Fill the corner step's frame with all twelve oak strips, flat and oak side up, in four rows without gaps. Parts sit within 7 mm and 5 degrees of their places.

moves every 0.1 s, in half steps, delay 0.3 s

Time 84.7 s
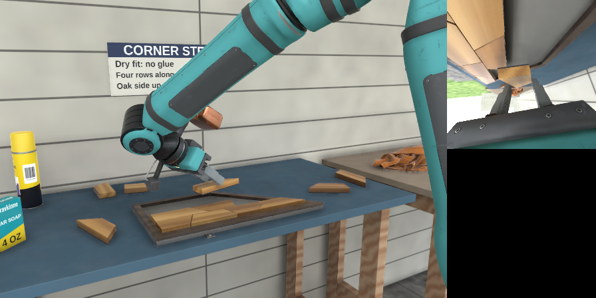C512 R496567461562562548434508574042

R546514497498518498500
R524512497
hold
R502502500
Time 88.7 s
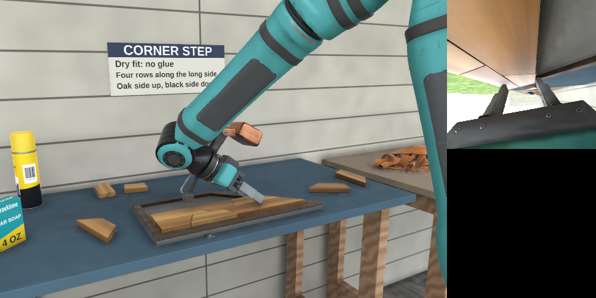C512 R517577458574561528456511589058

R500474500
R496468503500492500500
R489468506500480500500
R478472512502462502500
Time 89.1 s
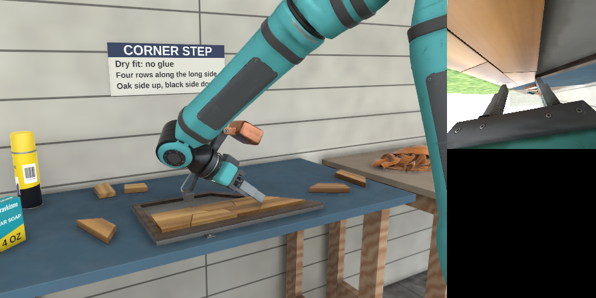C512 R517576458574561528456511589058

R465478519502442502500
R452484525502422502500
R442492527500410502500
R439496530499404504500
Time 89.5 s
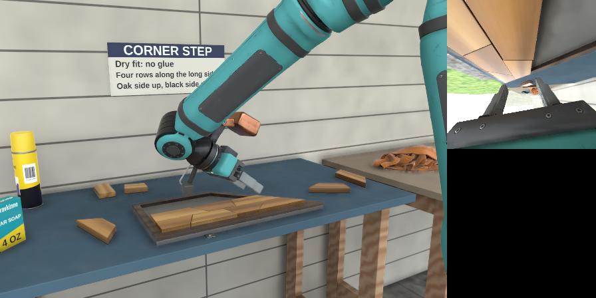C512 R515571459570562537446511584058

R435498531495404507500
R435498531491406508500
R431498532487410507500
R432498529485416505500
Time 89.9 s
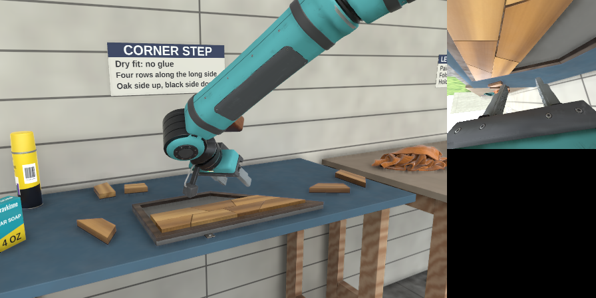C512 R505569464541562566411511545058

R434500529482426503500
R440498526482434501500
R440496528485442499500
R442496527487448498500
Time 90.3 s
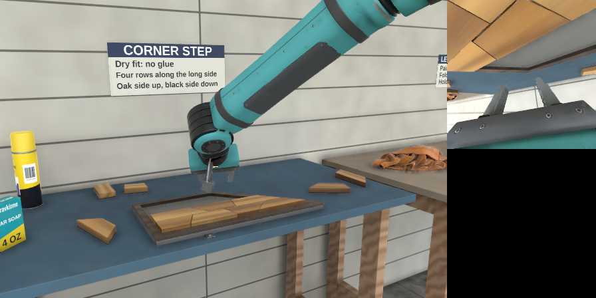C512 R492569470499569573401509489058

R440496528490454500500
R438498528492458501500
R437496530496458503500
R437496530501460504500
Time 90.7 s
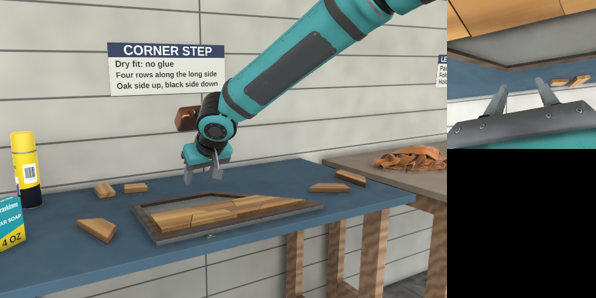C512 R481570475474576560413508452058

R435496531503462507500
R434496529504464509500
R438496528504464509500
R440496526504464511500
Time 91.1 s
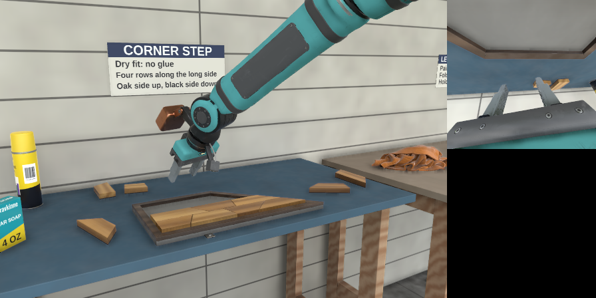C512 R469570481459578548429505430058

R442496525505464513500
R444496525505464513500
R444496525503456516500
R439496524503444518500
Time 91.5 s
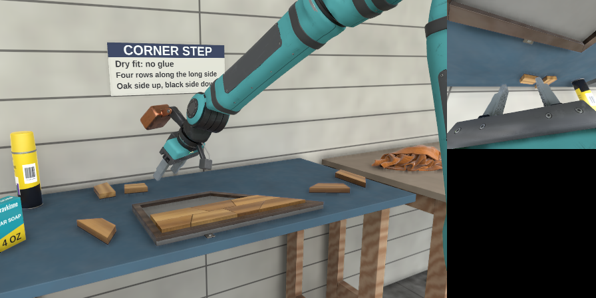C512 R458570486447575540444504417058

R438498526501434518500
R440504526501428516500
R449512522498430511500
R458520516497440507500
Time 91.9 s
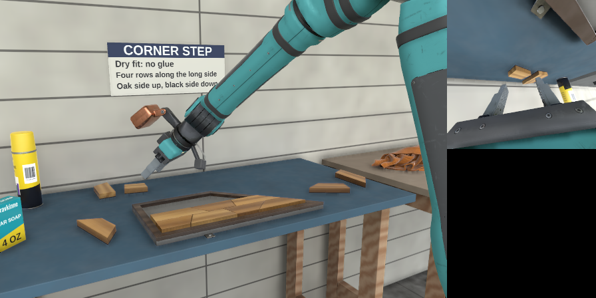C512 R447570490432569526466502406058

R474522511497456505500
R485522505498474502500
R494518501498486502500
R498512498
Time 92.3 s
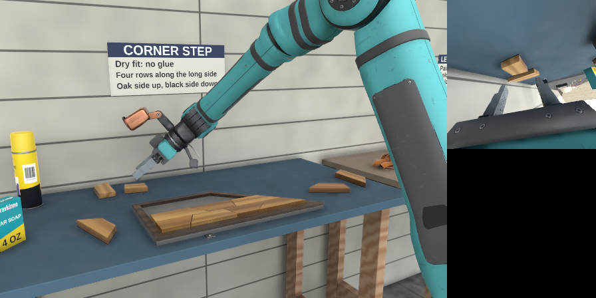C512 R435572496423563490513501401058

hold
R502500500
hold
hold
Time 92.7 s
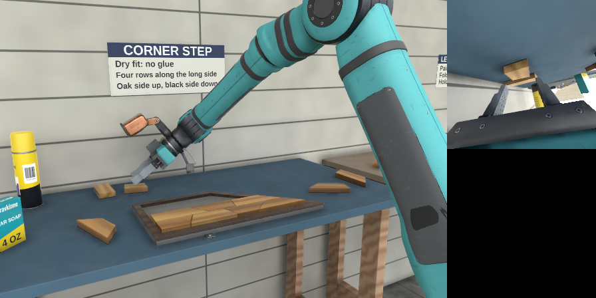C512 R433576497424561480526500403058

hold
R502500498
R502502498
R502508498502500498500
R502510498
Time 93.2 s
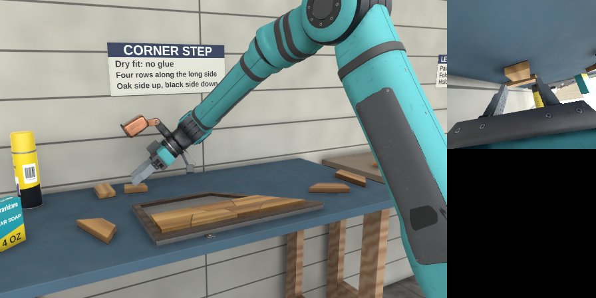C512 R433577497424561480526500403058

R502510498
R502508498
hold
hold
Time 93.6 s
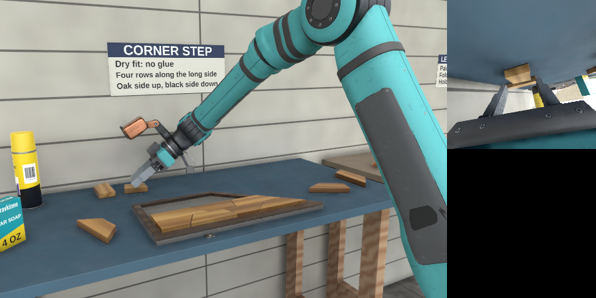C512 R433578497424562480526500403058

hold
R502498500500502500472
hold
hold
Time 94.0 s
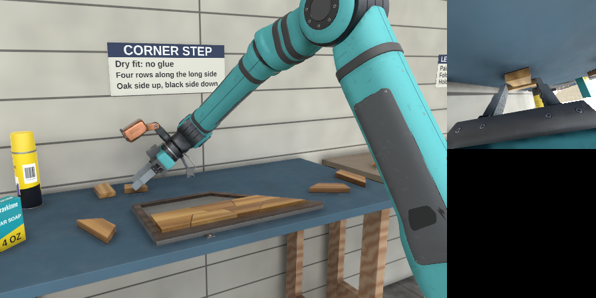C512 R433580497424562480526500403058

R502496498
hold
R502488498
R502480498
R502468498
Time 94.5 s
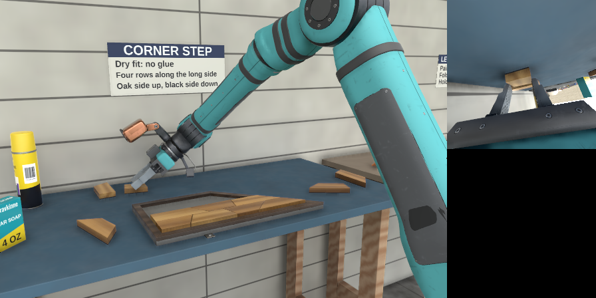C512 R433580497424562481525500403042

R503460495
R508452488500498502500
R514452475498496500500
R528462452498494500500
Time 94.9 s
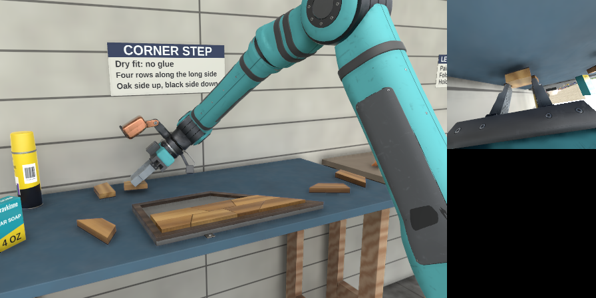C512 R433578496424562481525500403042

R539472427496492499500
R554482400496488499500
R561490382493486497500
R567498371493484497500
